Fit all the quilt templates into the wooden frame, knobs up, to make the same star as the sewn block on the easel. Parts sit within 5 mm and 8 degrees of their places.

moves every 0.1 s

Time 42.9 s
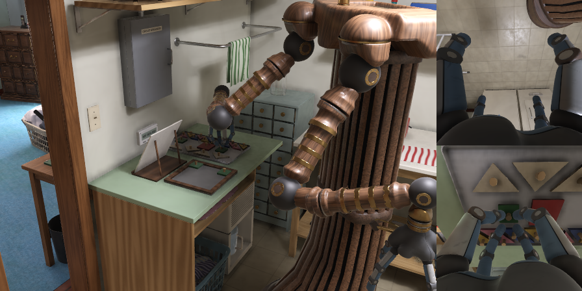C524 R509727792500600500474500597031t500475679i525500679m500525679r475500679e506655689 L637706493500600500477500597195t500610679i610500679m500390679r390500679e558670551

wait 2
R501501500
hold
R501502500t500502500i497500500m500498500r503500500
R501508501t500505500i495500500m500496500r506500500
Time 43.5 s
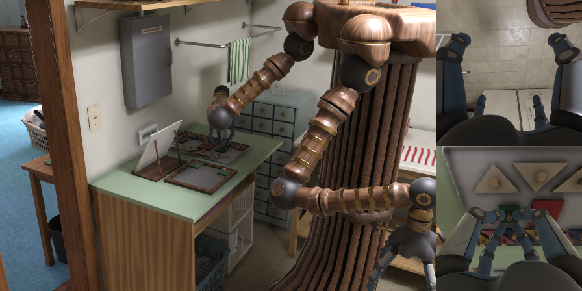C524 R509727792500600500474500597029t500476679i523500679m500524679r476500679e506655688 L637706493500600500477500597195t500610679i610500679m500390679r390500679e558670551

R501514501i495500500
R501514500t500505500i494500499m500495500r506500499
R501510500t500504500i494500499m500495500r506500499
R501506500t500504500i495500500m500495500r505500500
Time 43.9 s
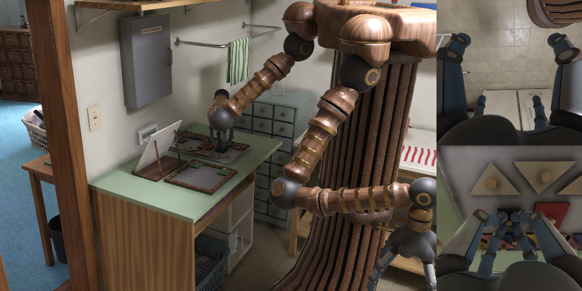C524 R509732792500600500474500597017t500482679i517500679m500519679r483500679e507656688 L637706493500600500477500597195t500610679i610500679m500390679r390500679e558670551

Rt500505500i496500500m500495500r505500500
Rt500505500i500501500m500495500r501500500
Rt500501500i500500499m500495500r500500499
Rt500502498i495500497m500496497r505500497
